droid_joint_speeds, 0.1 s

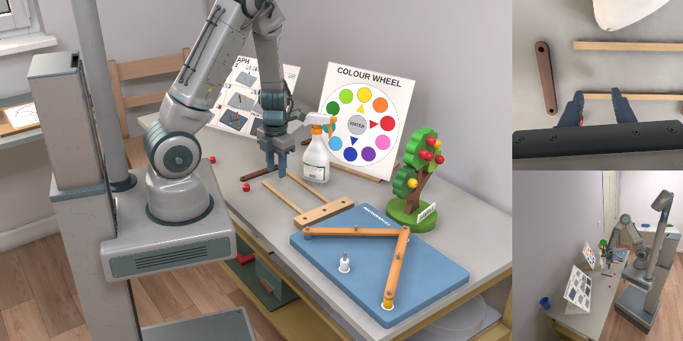R joints -7 28 27 137 -36 22 41, 353 176 59, 0 0 -100, 41 -91 0, 40. Torso joints 447. Camera 2 -1087 852, 19 83 -52, 97 -25 -4

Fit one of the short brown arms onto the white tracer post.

[-0.79, 0.18, -0.22, -0.25, 0.08, 0.09, 0.76, 0.64, 0.000]
